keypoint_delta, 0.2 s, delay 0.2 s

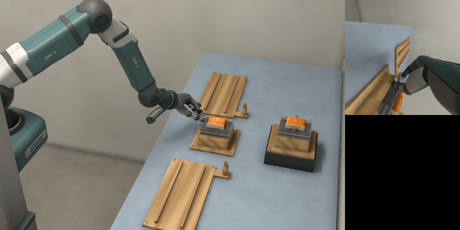R 98 1012 1451, 77 61 -16, 21 -2 98, 2, tips 16 34 124, 16 59 125, 7 45 63. Base. Camera 1082, 0 57 82, 100 0 0

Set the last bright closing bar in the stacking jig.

R500500500498500493502500509t500492500i499508500m500500501 B500500500
